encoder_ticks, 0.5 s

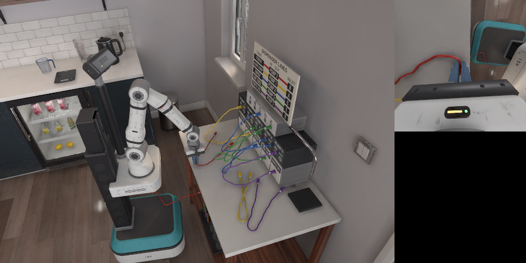R joints 9 8 137 0 35 70, 394 -50 804, 0 0 -100, -98 -19 0, 5. Torso joints 347. Base. Camera 334 -1244 1997, 6 78 -63, 99 -12 -6
2146,2140,3603,2053,2450,2843,5,347,0,0,2048

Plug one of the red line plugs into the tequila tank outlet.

2198,2156,3581,2045,2457,2712,0,347,0,0,2048
